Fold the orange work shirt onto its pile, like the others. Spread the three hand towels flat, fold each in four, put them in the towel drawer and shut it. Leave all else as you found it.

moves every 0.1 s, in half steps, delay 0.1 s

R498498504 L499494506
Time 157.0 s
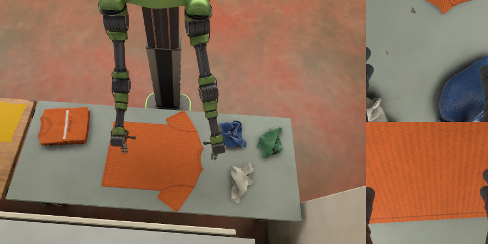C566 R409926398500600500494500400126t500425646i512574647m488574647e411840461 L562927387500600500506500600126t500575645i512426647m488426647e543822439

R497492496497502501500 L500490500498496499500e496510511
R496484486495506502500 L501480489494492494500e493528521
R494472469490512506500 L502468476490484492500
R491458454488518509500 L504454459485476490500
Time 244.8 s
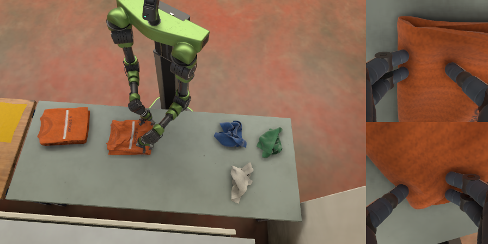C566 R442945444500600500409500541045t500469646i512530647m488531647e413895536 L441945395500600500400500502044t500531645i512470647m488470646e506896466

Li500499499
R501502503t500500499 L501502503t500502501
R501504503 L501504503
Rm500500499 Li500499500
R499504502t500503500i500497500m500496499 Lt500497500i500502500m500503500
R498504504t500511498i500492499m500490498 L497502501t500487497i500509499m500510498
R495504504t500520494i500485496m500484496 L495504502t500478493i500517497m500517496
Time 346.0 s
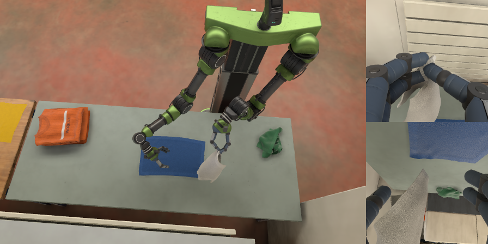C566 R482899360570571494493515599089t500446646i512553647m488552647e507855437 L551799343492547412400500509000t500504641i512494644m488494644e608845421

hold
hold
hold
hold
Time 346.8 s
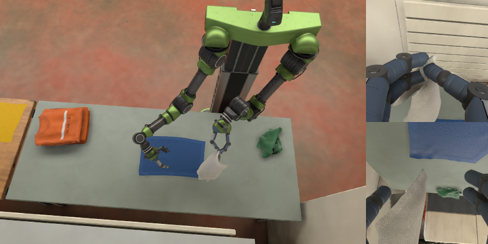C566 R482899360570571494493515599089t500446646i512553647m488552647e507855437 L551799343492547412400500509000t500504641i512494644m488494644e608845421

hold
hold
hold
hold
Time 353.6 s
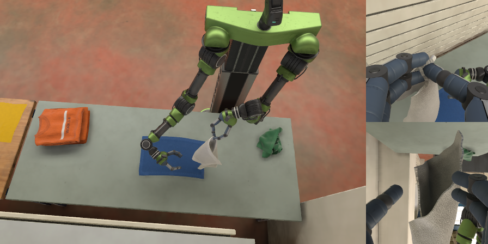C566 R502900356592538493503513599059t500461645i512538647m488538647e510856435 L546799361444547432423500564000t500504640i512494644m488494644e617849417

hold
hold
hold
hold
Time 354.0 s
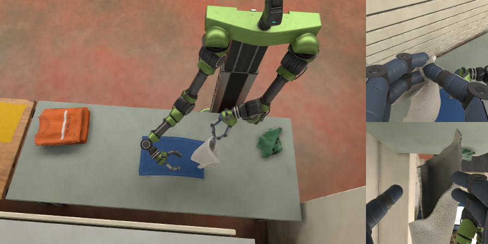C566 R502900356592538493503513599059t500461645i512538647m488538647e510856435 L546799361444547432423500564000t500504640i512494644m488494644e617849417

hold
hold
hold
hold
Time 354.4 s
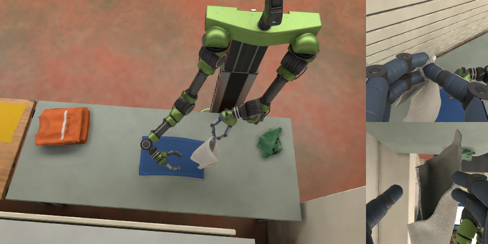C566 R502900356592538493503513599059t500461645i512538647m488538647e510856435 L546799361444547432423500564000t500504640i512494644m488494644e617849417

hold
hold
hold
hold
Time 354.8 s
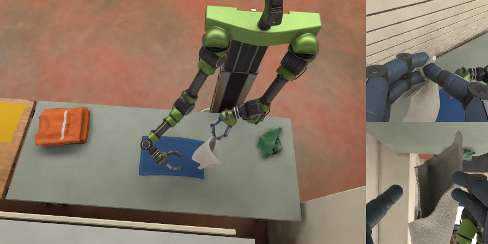C566 R502900356592538493503513599059t500461645i512538647m488538647e510856435 L546799361444547432423500564000t500504640i512494644m488494644e617849417

hold
hold
hold
hold
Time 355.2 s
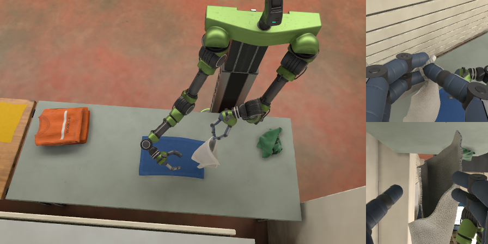C566 R502900356592538493503513599059t500461645i512538647m488538647e510856435 L546799361444547432423500564000t500504640i512494644m488494644e617849417

hold
hold
hold
hold
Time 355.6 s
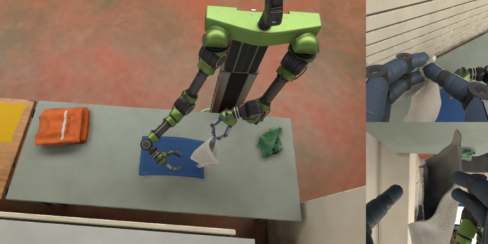C566 R502900356592538493503513599059t500461645i512538647m488538647e510856435 L546799361444547432423500564000t500504640i512494644m488494644e617849417

hold
hold
hold
hold
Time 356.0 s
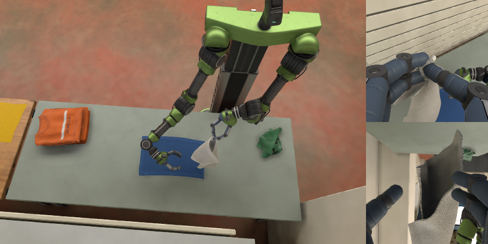C566 R502900356592538493503513599059t500461645i512538647m488538647e510856435 L546799361444547432423500564000t500504640i512494644m488494644e617849417

hold
hold
hold
R514496499
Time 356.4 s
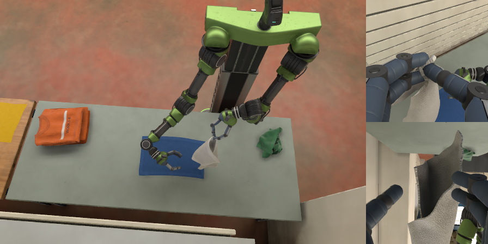C566 R502900356592538493503513599059t500461645i512538647m488538647e510856435 L546799361444547432423500564000t500504640i512494644m488494644e617849417

R528494495501500503500t500501500i500499500
R544492490503502504500t500504500i500497500m500497500
R558492486505502507500t500502500
R566492484505502507500t500507499i500495499m500495499
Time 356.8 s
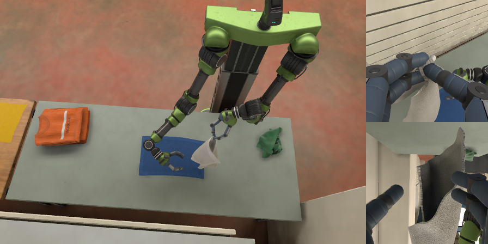C566 R508900354591540493503511599055t500464645i512536647m488536647e515859437 L546799361444547432423500564000t500504640i512494644m488494644e617849417

R567490482505502507500t500501500i500498500m500498500
R567490482505504507500t500505500i500497500m500497500
R569492483505504507500t500500501i500500501m500500501
R568498485503502506500i500499500m500499500
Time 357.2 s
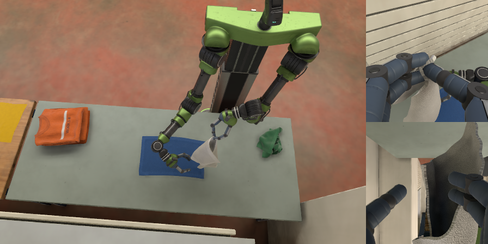C566 R520898350589545493504508600049t500467645i512533646m488533646e523862440 L546799360444547432423500564000t500504640i512494644m488494644e617849417

R567504486503502506500
R567512491t500499500
R563518493
R554520497
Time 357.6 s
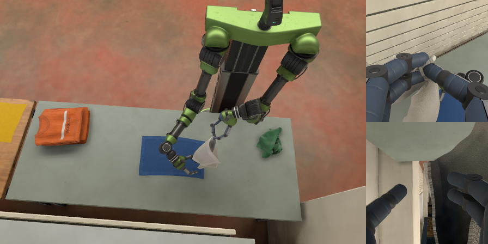C566 R531901348588547493505506600050t500466646i512533646m488533646e529865442 L546799361444547432423500564000t500504640i512494644m488494644e617849417

R539516499
R525510500
R511504501
hold
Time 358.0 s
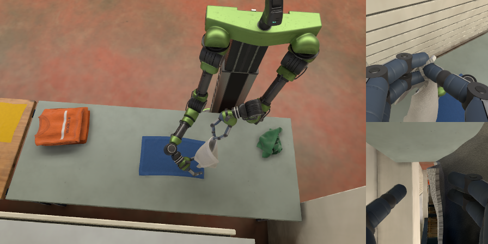C566 R536903347588547493505506600050t500466646i512533646m488533646e531865443 L546799361444547432423500564000t500504640i512494644m488494644e617849417

hold
hold
hold
hold
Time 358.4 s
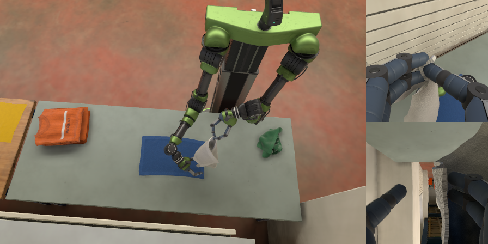C566 R536903347588547493505506600050t500466646i512533646m488533646e531865443 L546799361444547432423500564000t500504640i512494644m488494644e617849417

hold
hold
hold
hold
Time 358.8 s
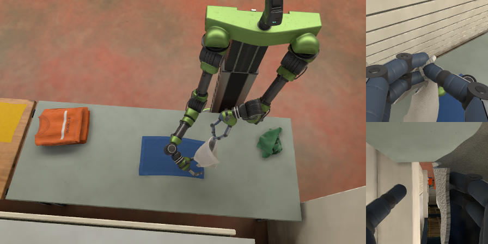C566 R536903347588547493505506600050t500466646i512533646m488533646e531865443 L546799361444547432423500564000t500504640i512494644m488494644e617849417

hold
hold
hold
hold
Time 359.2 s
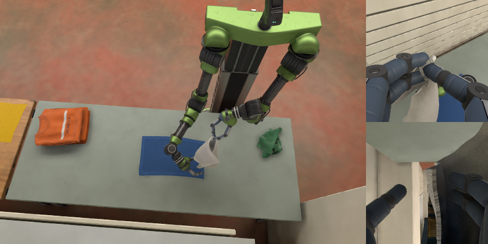C566 R536903347588547493505506600050t500466646i512533646m488533646e531865443 L546799361444547432423500564000t500504640i512494644m488494644e617849417

hold
hold
hold
hold
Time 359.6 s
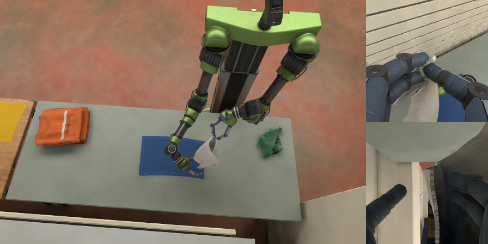C566 R536903347588547493505506600050t500466646i512533646m488533646e531865443 L546799361444547432423500564000t500504640i512494644m488494644e617849417

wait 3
Rt500507499i500494500m500494500
Rt500512499i500488500m500488500
Rt500512500
Rt500505499i500496499m500496499
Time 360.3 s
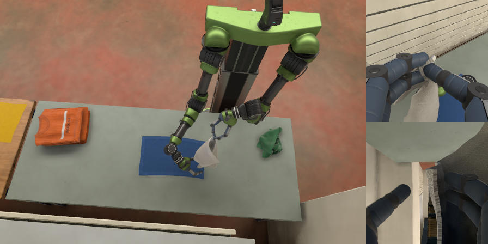C566 R536903347588547493505506600032t500475645i512524646m488524646e531865443 L546799361444547432423500564000t500504640i512494644m488494644e617849417

Rt500501500i500499500m500499500
Rt500505498i500496499m500496499
Rt500514495i500488497m500489497
Rt500499500i500501500m500501500
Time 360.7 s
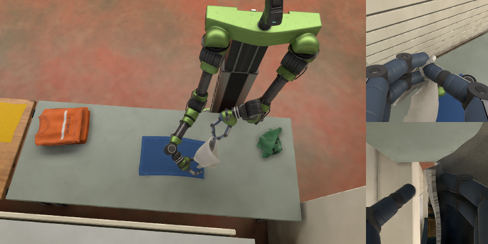C566 R536903347588547493505506600021t500481643i512519645m488520645e531865443 L546799361444547432423500564000t500504640i512494644m488494644e617849417

Rt500506499i500495499m500495499
Rt500493503i500504502m500504502
Rt500500502i500498501m500498501
Rt500500502i500498501m500498501
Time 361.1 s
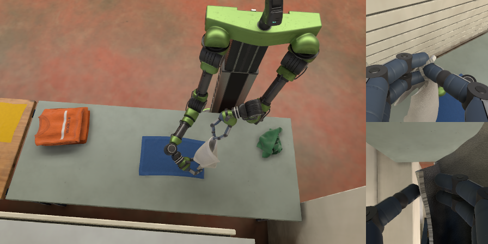C566 R536903347588547493505506600021t500481644i512519646m488519646e531865443 L546799361444547432423500564000t500504640i512494644m488494644e617849417

Rm500497501
Rt500504500i500496500m500496500
Rt500505500i500496500m500496500
Rm500495500
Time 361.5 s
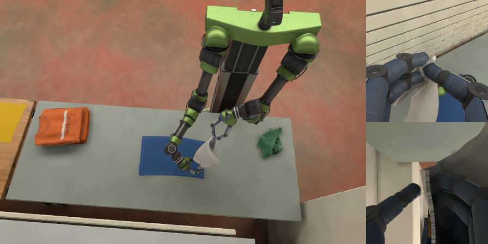C566 R536903347588547493505506600013t500485645i512515646m488515646e531865443 L546799361444547432423500564000t500504640i512494644m488494644e617849417

Rt500504500i500496500m500496500
Rt500505500i500496500m500496500
Rm500495500
Rt500505500i500496500
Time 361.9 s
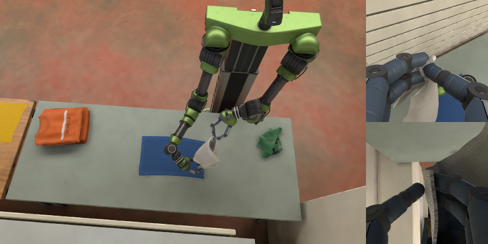C566 R536903347588547493505506600004t500490645i512511646m488510646e531865443 L546799361444547432423500564000t500504640i512494644m488494644e617849417

Rt500505500i500496500m500495500
Rt500505500i500495500m500495500
Rt500502500i500494500m500494500
Ri500493499m500493499
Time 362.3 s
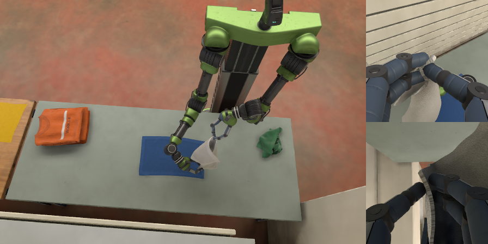C566 R536903347588547493505506600002t500490647i512510648m488509648e531865443 L546799361444547432423500564000t500504640i512494644m488494644e617849417

Ri500492499m500492499
Rt500503498i500491498
Rt500512495i500491496m500491496
Rt500523489i500484492m500484492
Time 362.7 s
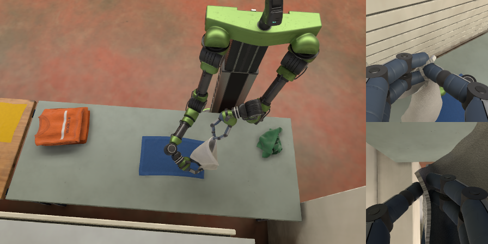C566 R536903347588547493505506600001t500488647i512506648m488505649e531865443 L546799361444547432423500564000t500504640i512494644m488494644e617849417

Rt500532482i500478488m500477487
Rt500532482i500477487m500477487
Rt500531482
hold
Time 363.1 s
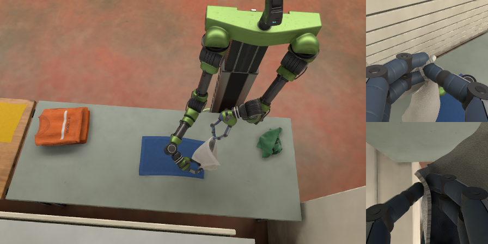C566 R536903347588547493505506600000t500490647i512507648m488505648e531865443 L546799361444547432423500564000t500504640i512494644m488494644e617849417

hold
hold
hold
hold
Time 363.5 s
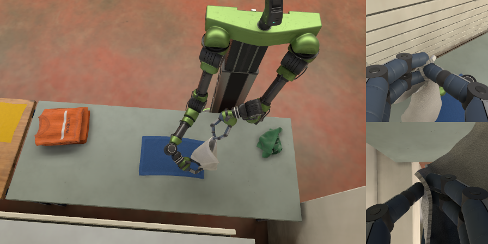C566 R536903347588547493505506600000t500490647i512507648m488505648e531865443 L546799361444547432423500564000t500504640i512494644m488494644e617849417

R503488504497498505500 L515500501502496501500
R502476505492496511500 L532502499502490501500
R500460509487492520500 L555506496504482500500
R500448509483490527500 L570508493506478501500
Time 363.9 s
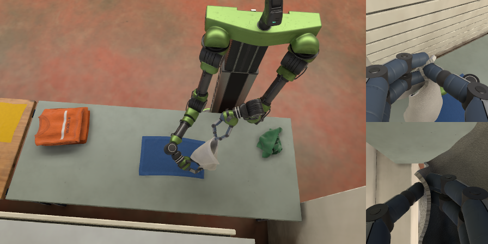C566 R536900348585552493502511599000t500490647i512507648m488505648e532866445 L550800360447548430420499560000t500504640i512494644m488494644e619850418

R499442511480488532500 L578512490507474499500
R499440511479488534500 L581512490507474499500
R496440511477488533500 L581512490507472499500
R496440511478488531500 L581512490509472500500
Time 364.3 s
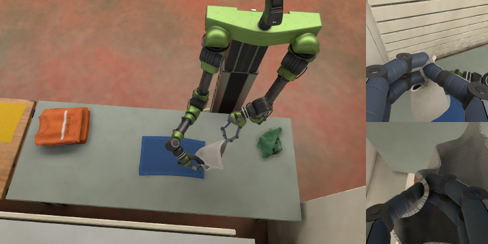C566 R535890349573568491492522597000t500490647i512507648m488505648e534867447 L564802357459551425411497546000t500504640i512494644m488494644e623853419

R498442512480488532500 L581512490509472500500
R499442511480488532500 L581512490507474499500
R500440512480488532500 L581512490507474499500
R499440511478488531500 L581512490507472499500
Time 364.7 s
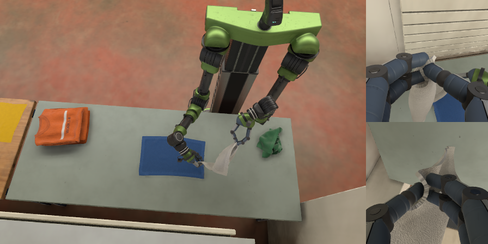C566 R534880351559580486479531593000t500490647i512507648m488505648e535867448 L578805355471555422405495531000t500504640i512494644m488494644e628855419

R499442511478490531500 L581510490509472500500
R498442512478488531500 L580512491506472501500
R501446514480488532500 L579516493507472499500
R505450516480488532500 L578520495509474500500
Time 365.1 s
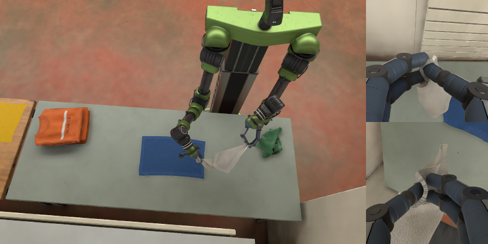C566 R533870352543588479466538586000t500490647i512507648m488505648e536868449 L593807353485559421401493514000t500504640i512494644m488494644e633857420

R512458520482490529500 L578526499511476501500
R515464522486490526500 L579534505513478505500
R523472524488492521500 L578542511514480508500
R529478527490492518500 L575550516516482509500
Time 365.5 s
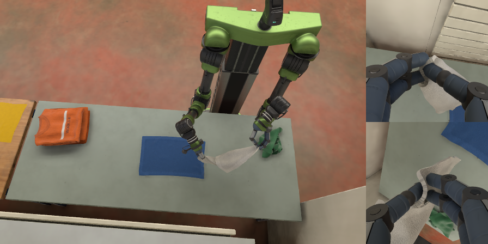C566 R535864356529591472454539580000t500490646i512507648m488505648e538868451 L607813353494564424400490500000t500504640i512494644m488494644e639860422

R532486529493494517500 L564548517514486508500
R532490529494494515500 L542530511511492506500
R522494521 L519512506505496503500
R512498511498498504500
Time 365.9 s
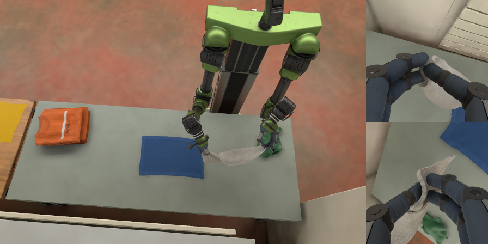C566 R540862360522593470448538577000t500490646i512507648m488505648e541869455 L615820355496569428401487493000t500504640i512494644m488494644e645863427

hold
hold
R499498502
hold
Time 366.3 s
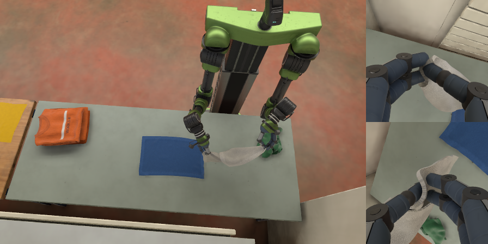C566 R540862360522593469448538577000t500490646i512507648m488505648e541869456 L615820354496570428401487492000t500504640i512494644m488494644e645863427

hold
hold
L498498504
hold
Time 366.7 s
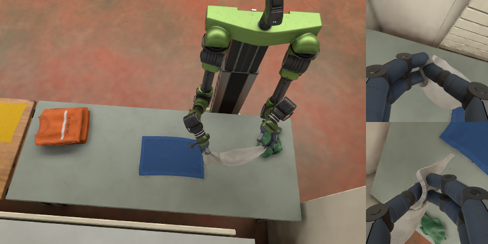C566 R540862360522593469448538577000t500490646i512507648m488505648e541869456 L615820355496570428401487493000t500504640i512494644m488494644e645863427

hold
hold
hold
R501498503 B500502500
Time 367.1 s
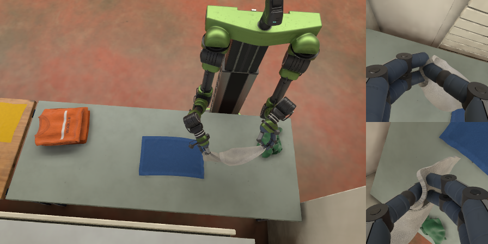C566 R540862360522593469448538577000t500490646i512507648m488505648e541869456 L615820355496570428401487493000t500504640i512494644m488494644e645863427

B500511500
L504500502 B499526499
R508498502499500502500 B499538497
B498542497
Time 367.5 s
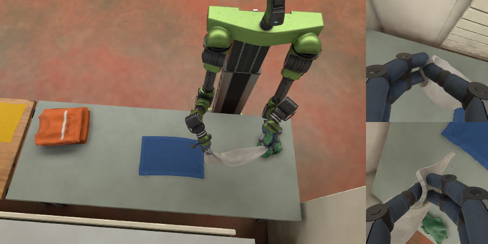C566 R547862360522593469448538577000t500490646i512507648m488505648e551869455 L622820354496570428401488493000t500504640i512494644m488494644e655863426

B499536498
R501498503 B499522499
hold
hold
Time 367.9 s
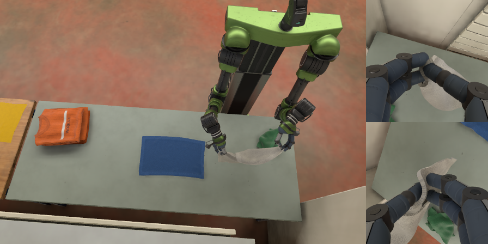C566 R562861360520593469448537577000t500490646i512507648m488505648e562869455 L638820353495570428401486493000t500504640i512494644m488494644e665863426

hold
hold
hold
hold
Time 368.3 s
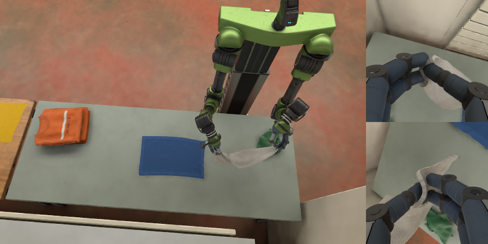C566 R557862360522593469449538577000t500490646i512507648m488505648e561869455 L632820354496570428401487493000t500504640i512494644m488494644e664863426

hold
hold
hold
hold
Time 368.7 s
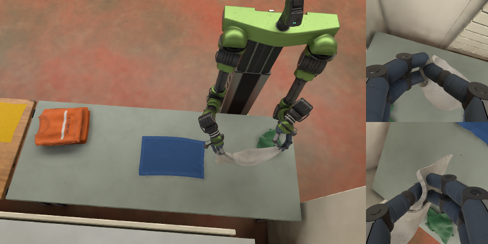C566 R559862360521593469448538577000t500490646i512507648m488505648e561869455 L634820354496570428401487493000t500504640i512494644m488494644e665863426

hold
hold
hold
hold
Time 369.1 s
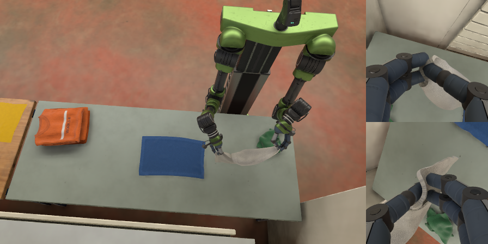C566 R558862360521593469448538577000t500490646i512507648m488505648e561869455 L633820354496570428401487493000t500504640i512494644m488494644e664863426

hold
hold
hold
hold
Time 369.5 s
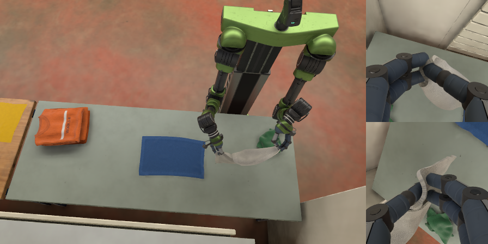C566 R559862360521593469448538577000t500490646i512507648m488505648e561869455 L634820354496570428401487493000t500504640i512494644m488494644e664863426

hold
hold
hold
hold
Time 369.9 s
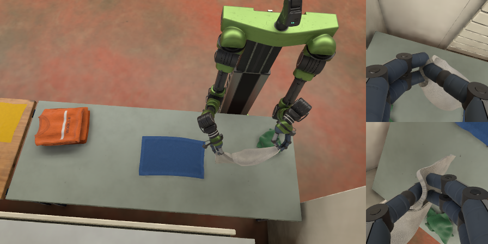C566 R559862360521593469448538577000t500490646i512507648m488505648e561869455 L634820354496570428401487493000t500504640i512494644m488494644e664863426

hold
hold
hold
hold
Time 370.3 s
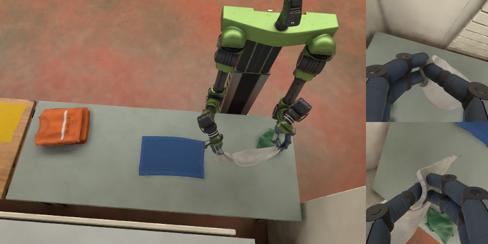C566 R559862360521593469448538577000t500490646i512507648m488505648e561869455 L634820354496570428401487493000t500504640i512494644m488494644e664863426

hold
hold
hold
hold
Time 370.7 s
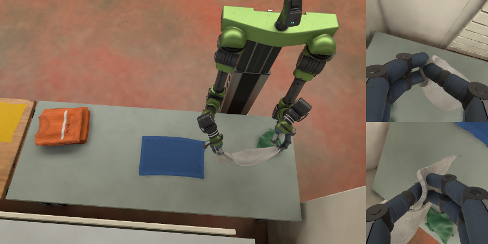C566 R559862360521593469448538577000t500490646i512507648m488505648e561869455 L634820354496570428401487493000t500504640i512494644m488494644e664863426

hold
hold
hold
hold
hold
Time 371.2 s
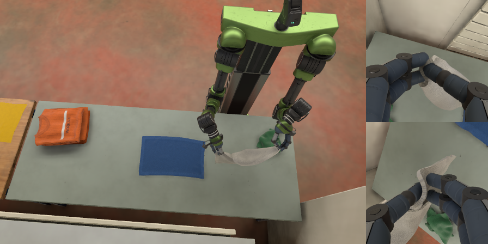C566 R559862360521593469448538577000t500490646i512507648m488505648e561869455 L634820354496570428401487493000t500504640i512494644m488494644e664863426

hold
R506498506499500502500 L512508502502498501500
R510498508500498504500 L525520500505496503500
R517496511498496508500 L544536499509494505500
R524496515499496511500 L557548497511492508500
R526496519499496511500 L566556495513490509500
